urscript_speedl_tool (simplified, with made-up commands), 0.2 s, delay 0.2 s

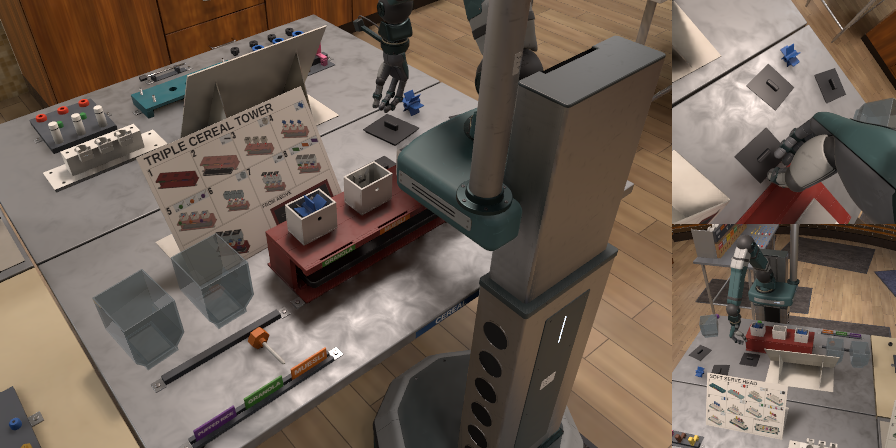R 75 812 1354, -42 79 -44, 59 61 53, 16, tips 15 31 125, 21 63 126, 4 62 126. Base. Camera 1811, -3 66 75, 100 4 0

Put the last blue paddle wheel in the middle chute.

speedl(in_tool([0.116, 0.135, -0.072, 0.00, 0.71, 0.95]), a=5)
rq_move(212)
set_thumb([0.000, 0.000, 0.000])
set_index([0.000, 0.000, 0.000])
set_middle([0.000, 0.000, 0.000])
set_base([0.000, 0.000, 0.00])
